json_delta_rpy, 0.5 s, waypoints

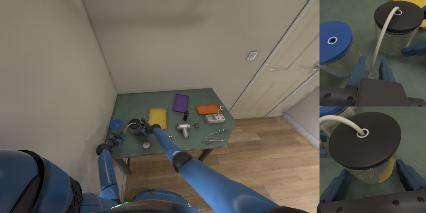R 579 244 34, 29 72 -63, 93 -38 -1, 94. L 509 355 56, 82 -14 -56, -33 -91 -24, 31. Base. Camera 109 9 843, 68 8 -73, 11 -99 0

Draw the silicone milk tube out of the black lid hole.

{"right": {"position": {"x": 0.1, "y": 0.0, "z": -0.3}, "rotation": {"roll": -0.1, "pitch": 0.0, "yaw": 0.0}, "grip": 0.97}, "left": {"position": {"x": 0.0, "y": 0.2, "z": -0.3}}}
